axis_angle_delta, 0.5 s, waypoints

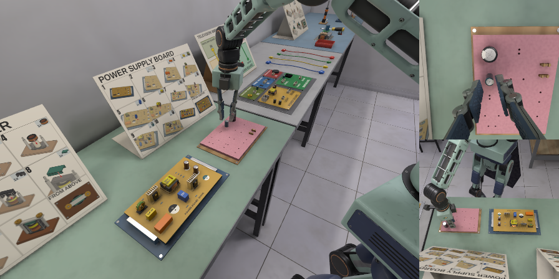R 616 133 68, 0 1 -100, -71 -71 -1, 26. Base. Camera -6 490 528, 71 -32 -63, -43 -90 -3

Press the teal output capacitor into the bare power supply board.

position: 0.0 -0.1 -2.2
base: 0.0 0.0 0.0
